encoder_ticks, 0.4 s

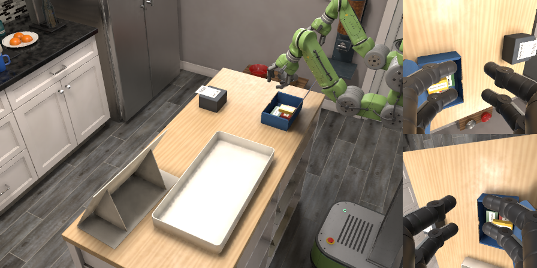R joints 2 -7 85 62 119 155 -66, 561 -198 1199, 40 7 -91, -91 1 -40, 29, tips 19 -23 147, 18 23 146, -18 23 147, -18 -23 147. L joints 3 -7 82 65 118 157 -68, 559 196 1195, 40 -7 -91, 91 0 40, 30, tips 18 23 147, 18 -23 146, -18 -23 146, -18 23 147. Torso joints 804. Base. Camera 22 1618 2133, 42 -64 -64, -84 -54 -1
2073,1964,3010,2755,3402,3811,1302,29,19,-23,147,18,23,146,-18,23,147,-18,-23,147,2079,1969,2977,2793,3385,3839,1273,30,18,23,147,18,-23,146,-18,-23,146,-18,23,147,804,0,0,2048

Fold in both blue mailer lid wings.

2071,1962,3012,2756,3401,3812,1302,29,19,-23,147,18,23,147,-18,23,147,-18,-23,147,2081,1967,2978,2793,3386,3840,1272,30,18,23,147,18,-23,147,-18,-23,147,-18,23,147,804,5,-16,2080
